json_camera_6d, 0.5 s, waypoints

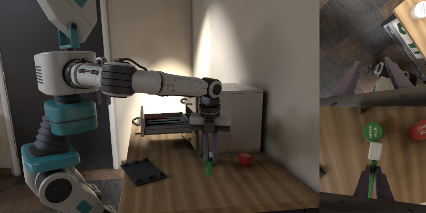R 180 184 820, 8 94 32, 95 2 -30, 14. L -358 -26 1503, 4 98 19, 90 5 -43, 62. Base. Camera 417, -4 -98 -20
{"right": {"position": [0.180, 0.184, 0.820], "rotation": [0.287, -0.334, 0.898, 0.954, 0.017, -0.299], "gripper": 0.014}, "left": {"position": [-0.358, -0.026, 1.503], "rotation": [0.435, -0.189, 0.880, 0.900, 0.052, -0.434], "gripper": 0.062}, "base": [0.000, 0.000, 0.000]}

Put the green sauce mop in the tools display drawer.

{"right": {"position": [0.089, 0.065, 0.915], "rotation": [0.770, -0.300, 0.563, 0.617, 0.124, -0.777], "gripper": 0.008}, "left": {"position": [-0.358, -0.026, 1.503], "rotation": [0.436, -0.187, 0.880, 0.899, 0.051, -0.434], "gripper": 0.062}, "base": [0.000, 0.000, 0.000]}
